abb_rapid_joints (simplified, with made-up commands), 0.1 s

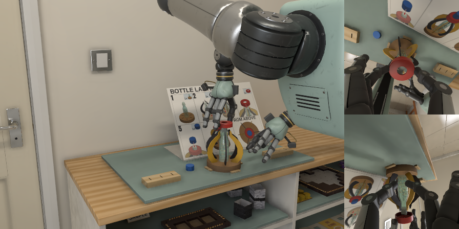R joints 80 63 -116 128 -12 -15 -19, 459 -90 83, 38 66 -65, -87 50 0, 15, tips 0 -17 145, 23 102 129, 0 15 147, -23 101 131. L joints 114 7 -114 94 -67 22 -76, 512 -4 183, 0 0 -100, 30 -95 0, 52, tips 0 36 145, 23 -78 145, 0 -33 146, -23 -78 145. Torso joints 786. Base. Camera -399 685 458, 86 -46 -22, -47 -88 -1
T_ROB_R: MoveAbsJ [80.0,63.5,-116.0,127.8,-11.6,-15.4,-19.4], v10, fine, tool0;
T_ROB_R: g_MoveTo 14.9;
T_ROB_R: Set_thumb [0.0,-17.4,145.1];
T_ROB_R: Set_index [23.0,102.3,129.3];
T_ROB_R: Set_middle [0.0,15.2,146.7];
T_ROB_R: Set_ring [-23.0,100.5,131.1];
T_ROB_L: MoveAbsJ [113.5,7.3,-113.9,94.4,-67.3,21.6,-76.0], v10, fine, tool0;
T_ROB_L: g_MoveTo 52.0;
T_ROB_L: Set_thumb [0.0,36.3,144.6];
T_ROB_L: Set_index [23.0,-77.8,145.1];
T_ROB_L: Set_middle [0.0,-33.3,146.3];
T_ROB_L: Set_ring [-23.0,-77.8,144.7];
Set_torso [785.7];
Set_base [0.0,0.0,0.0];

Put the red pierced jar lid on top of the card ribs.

T_ROB_R: g_MoveTo 15.0;
T_ROB_R: Set_thumb [0.0,-17.8,145.0];
T_ROB_R: Set_middle [0.0,15.1,146.7];
T_ROB_R: Set_ring [-23.0,103.1,128.5];
T_ROB_L: MoveAbsJ [112.6,7.2,-114.3,94.5,-66.8,20.6,-75.9], v80, fine, tool0;
T_ROB_L: g_MoveTo 37.4;
T_ROB_L: Set_thumb [0.0,11.1,137.8];
T_ROB_L: Set_index [23.0,-78.3,144.7];
T_ROB_L: Set_middle [0.0,4.1,132.6];
T_ROB_L: Set_ring [-23.0,-77.9,144.6];
Set_base [0.0,-0.1,0.0];
